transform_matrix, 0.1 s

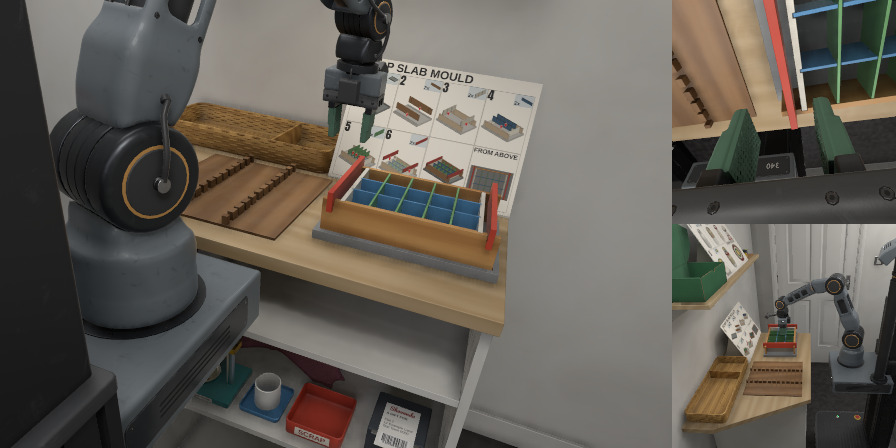R 469 -126 185, 1 0 -100, 2 -100 0, 47. Base. Camera -314 -343 415, 86 24 -46, 32 -94 11
matrix: 1.000 0.023 0.006 0.469 0.023 -1.000 -0.001 -0.126 0.006 0.001 -1.000 0.185; gripper: 0.047
base: 0.000 0.000 0.000

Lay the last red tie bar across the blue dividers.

matrix: 1.000 0.022 0.004 0.428 0.022 -1.000 0.000 -0.126 0.004 0.000 -1.000 0.213; gripper: 0.087
